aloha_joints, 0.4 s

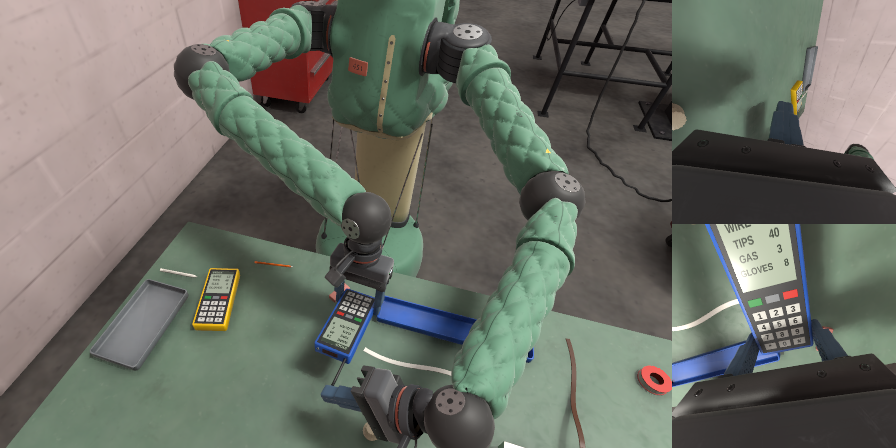R joints 99 2 -103 77 -86 74 -106, 835 246 83, 15 5 -99, 2 -100 -5, 69. L joints 80 37 -77 51 140 -77 -1, 1035 279 114, 3 -88 -48, -13 -48 87, 0. Torso joints 599. Camera 1252 386 761, -63 -29 -72, -42 91 0
[1.403, 0.637, -1.350, 0.882, 2.444, -1.339, -0.024, 0.00, 1.736, 0.038, -1.801, 1.340, -1.504, 1.296, -1.858, 0.63, 0.599]

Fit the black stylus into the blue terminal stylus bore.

[1.393, 0.664, -1.345, 0.934, 2.440, -1.318, -0.009, 0.00, 1.737, 0.037, -1.802, 1.342, -1.507, 1.295, -1.856, 0.53, 0.599]
